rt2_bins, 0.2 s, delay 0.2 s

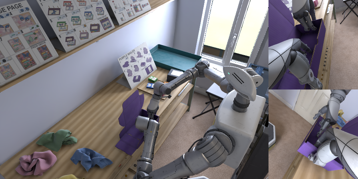R 562 -116 35, 0 -2 -100, -3 100 -2, 1, tips 17 41 133, 18 60 132, 6 57 77, -11 46 60. L 526 50 22, -15 4 -99, -62 78 12, 70, tips 9 6 133, 16 -113 134, 7 -47 80, -10 -43 71. Base. Camera 36 859 1172, 46 -64 -62, -82 -58 -1

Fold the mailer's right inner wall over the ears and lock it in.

0 128 128 123 128 128 128 255 127 126 130 129 125 127 128 128 128 128 128 128 128 128 128 128 128 128 117 128 129 128 128 128 128 128 128 128 128 128 128 128 128 128
